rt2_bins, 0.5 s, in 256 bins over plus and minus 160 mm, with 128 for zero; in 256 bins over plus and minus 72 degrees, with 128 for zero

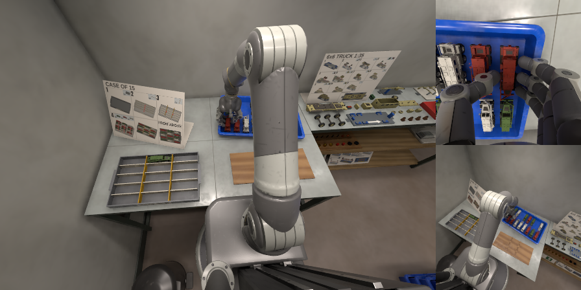R 626 42 58, 1 3 -100, 14 99 3, 28, tips 0 -27 176, 30 25 178, 0 25 178, -30 25 178. Base. Head -5 57. Camera 10 152 770, 54 -4 -84, -8 -100 0

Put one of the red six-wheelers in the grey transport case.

0 128 128 125 128 128 128 219 128 131 128 128 124 128 128 125 128 128 124 128 128 128 128 128 128
